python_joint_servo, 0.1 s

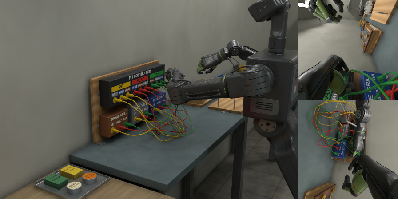R joints 25 72 -8 130 59 -67 -25, 470 -338 251, 56 -41 -71, 59 81 0, 9, tips 17 30 107, 18 64 108, 6 43 74, -10 40 66, -21 39 59. L joints 74 -1 -80 65 35 -20 -8, 628 -217 197, 74 -27 -61, 0 92 -40, 6, tips 18 -31 107, 18 -62 108, 6 -43 74, -10 -40 66, -21 -39 60. Torso joints 468. Base. Camera -276 1438 653, 50 -82 -28, -85 -52 0
right.servo_j([0.438, 1.260, -0.142, 2.268, 1.024, -1.169, -0.432])
right.gripper.move(0.009)
right.move_thumb(0.017, 0.030, 0.107)
right.move_index(0.018, 0.064, 0.108)
right.move_middle(0.006, 0.043, 0.074)
right.move_ring(-0.010, 0.040, 0.066)
right.move_little(-0.021, 0.039, 0.059)
left.servo_j([1.291, -0.020, -1.398, 1.128, 0.618, -0.348, -0.136])
left.gripper.move(0.006)
left.move_thumb(0.018, -0.031, 0.107)
left.move_index(0.018, -0.062, 0.108)
left.move_middle(0.006, -0.043, 0.074)
left.move_ring(-0.010, -0.040, 0.066)
left.move_little(-0.021, -0.039, 0.060)
torso.move(0.468)
base.move(0.000, 0.000, 0.000)

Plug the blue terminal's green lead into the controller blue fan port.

right.move_index(0.018, 0.063, 0.108)
left.servo_j([1.295, -0.016, -1.401, 1.127, 0.626, -0.343, -0.138])
left.gripper.move(0.000)
left.move_thumb(0.017, -0.036, 0.107)
left.move_index(0.019, -0.057, 0.108)
left.move_middle(0.006, -0.044, 0.073)
left.move_little(-0.022, -0.039, 0.059)
